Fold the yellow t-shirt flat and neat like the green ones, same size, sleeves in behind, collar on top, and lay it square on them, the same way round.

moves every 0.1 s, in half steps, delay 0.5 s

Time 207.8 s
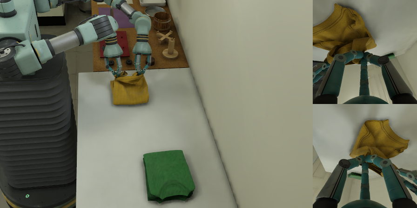C545 R468773579518590460598488517002t500492648i508504647m491506648e455684542 L499771581501580440599508512002t500504647i511493644m492493648e441697648

hold
R499500499 L497500500
R499504501e501518501 L496506501
R497510503e503528503 L494512505501500501500
R496512504e501530507 L495514507
R496512504499498499500e498528510 L495516507
R495514507e497528508 L495518507501500501500
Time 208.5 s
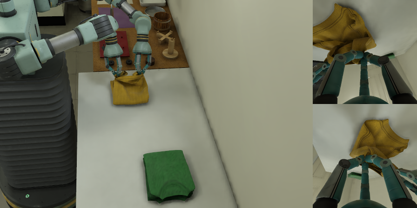C545 R468773579518590460598488517002t500492648i508504647m491506648e455684542 L499771581501580440599507512002t500504647i511493644m492493648e441696648

R495514507e498532507 L494518508
R497514506500500500500e498532507 L494518508503500503500
R497512506e498530504 L494516508
R496512504e497528508 L495516507
R497510503e498524507 L497512506503500500500
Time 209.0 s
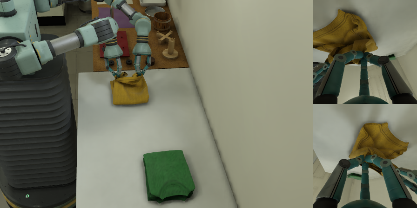C545 R468776581519589459598488518002t500492648i508504647m491506648e455689543 L499775583500580440599508512002t500504647i511493644m492493648e441698648

R497510503 L496512504
R499504501500500500500
hold
hold
hold
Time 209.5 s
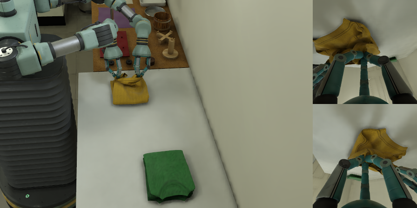C545 R468780582519589459598488518002t500492648i508504647m491506648e455695544 L498779585499581441599510512002t500504647i511493644m492493648e441701648

R497496497
hold
L497496497
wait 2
R497498500t500516490i481489487m521487485 L497496500501500501500t500485491i487509492m519514486
R497498503504500502500t500504495i492496494m509494492 L497496503503500500500t500498496i495504497m508507493
R497498506506498500500t500491498i506503499m495502497 L497498506506500500500t500512499i505498501m494500498
R497498506507498502500t500487499i511507500m490505499 L495498507t500517500i508496502m489496499
R497498506506500500500t500487500i512508501m489506500e503514494 L495498507506500500500t500517501i509494503m488495500
R497498506507500502500t500493501i508505501m492504501 L495498507t500509501i505497502m492496501
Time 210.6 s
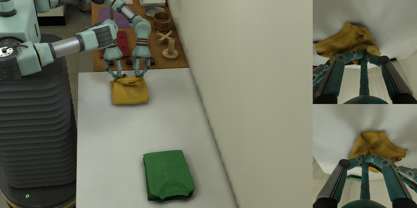C545 R468781583519589459598488518002t500492648i508504647m491506648e455696544 L498780586499581442599510512002t500504647i511493644m492493648e441701648

R497500506507500502500i503502501m497502501 L495498507506500500500t500502500m497498501
R497500506507500502500 L495498507
R495498507507500499500t500501500i499500500m501500500 L495498507506500500500
R495498507507500499500 L497498506504502502500t500499500
R497498506506500500500 L497498506506502500500
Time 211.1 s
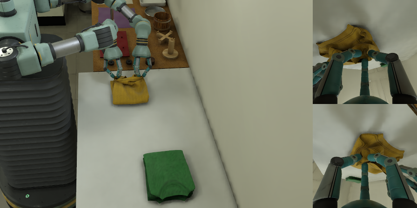C545 R467781585518591462598488518026t500479646i518510646m482510646e456697543 L498780588499583445599510512026t500522647i518490646m482490646e441699648

R498498504507500502500 L497498506504500502500
hold
R497498500
hold
hold
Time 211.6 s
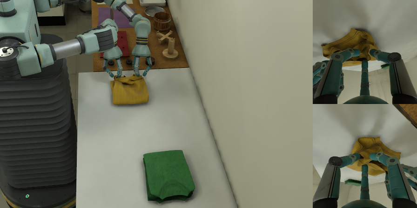C545 R467781587518593467598488518028t500478647i519511646m481511647e457698541 L498780590498585448599510512028t500522647i519489647m481489647e441698647

hold
L497496497
hold
hold
hold
hold
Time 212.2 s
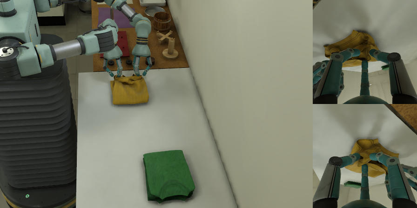C545 R467781588517594470598488517028t500478647i519511646m481511647e457698541 L497781591498586449599510513028t500521647i519489647m481489647e441698647

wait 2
R499494501503500500500 L496494501506500500500
R497490506506498500500 L497490506508502500500
R497484508508498500500 L497484508514502501500
R494480508508500500500 L495480510515500502500
R497476508510500502500 L495476510517500504500
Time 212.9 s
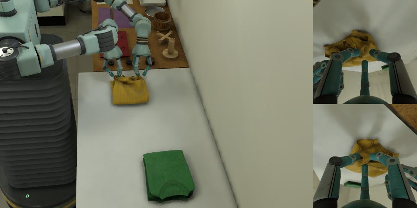C545 R467781588517594470598488517028t500478647i519511646m481511647e457698541 L497781591498586449599510513028t500521647i519489647m481489647e441698647

R494474508511500503500 L495474510518500502500
R495470507513498502500 L497468508520502504500
R496466504513500502500 L495466507521502502500
R497462503513500502500 L497460506521502502500
R497460500513500502500 L497460503521502502500e508472476
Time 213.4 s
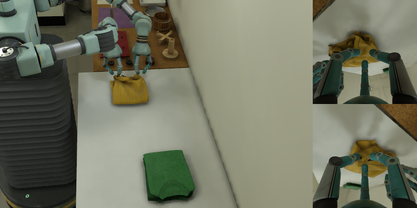C545 R466779590517595475598488517028t500478647i519511646m481511647e458697539 L497778593496590457599510513028t500521647i519489647m481489647e442692646

R494456500513498502500 L499456501520500504500
R494456497513498502500 L500458500520500504500
R495456494510498502500 L500456497518500502500e510474469
R498458491510500502500 L500458497517502504500e507484475
R498462491510500502500 L499460496514502503500e507488478
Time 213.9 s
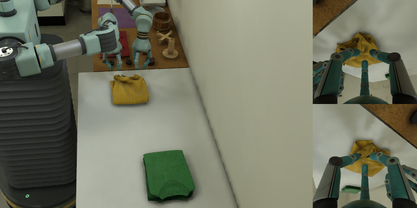C545 R466771592515598484598488516028t500478647i519511646m481511647e461693534 L497771596494596472599510514028t500521647i519489647m481489647e443683641

R498466491 L499466496513500502500
R497476494 L499478496508500500500
R497488497503500500500 L497488497
hold
hold
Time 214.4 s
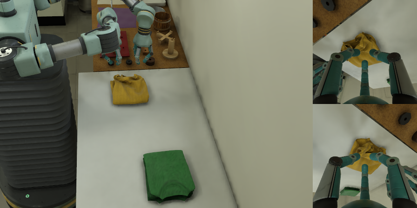C545 R465762591514599493598488516028t500478647i519511646m481511647e463688527 L497762596491598485598511514028t500521647i519489647m481489647e444677637

hold
R502506487505500506500t500495500i504502500m496502500 L496508496501500501500t500496500i497502500m504503500
R507512475511500512500t500487500i511506500m489506500 L493518493503500503500t500495500i496502500m505503500
R510520466516500515500i511506500m489506500 L493528490504500504500t500495500i496502500m505503500
R511520465516500515500t500492500 L493528490504500504500t500495500i496503500m505503500
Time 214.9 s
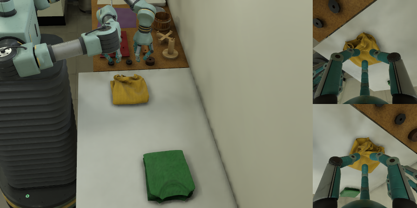C545 R465760591513599495598488516028t500478647i519511646m481511647e464686526 L497759596491599488598511515028t500521647i519489647m481489647e445675635

R508522468516498515500 L495528491505502506500t500495500i496503500m505503500
R508520471516498515500 L493526493t500495500i496503500m505503499
R508520473516498515500 L493526495504500504500t500496500i495502500m504502499
R507520475516500515500 L492526494504500504500t500498499i497501498m503502498
R507520478518500516500 L493528493505500506500t500494497i491505495m510505495e514540479
R505520479518500516500 L495526494505500506500t500498499i497502499m503502499e512540481
